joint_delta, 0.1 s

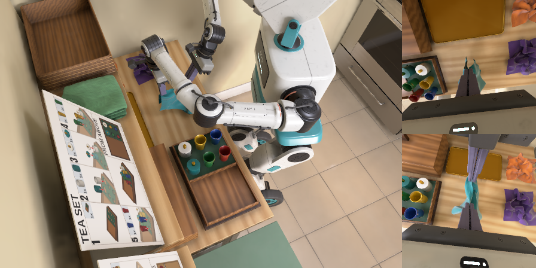R joints 113 32 -105 129 76 -70 82, 420 -55 178, 44 16 -89, 34 -94 0, 2. L joints 96 2 -87 62 -82 96 -100, 513 -20 182, -5 -3 -100, 35 -94 1, 2. Torso joints 288. Base. Camera 435 778 1230, -5 -49 -87, -100 6 3

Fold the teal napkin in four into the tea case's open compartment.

R509504511492519496485498 L514497504492500508496498 B500500500
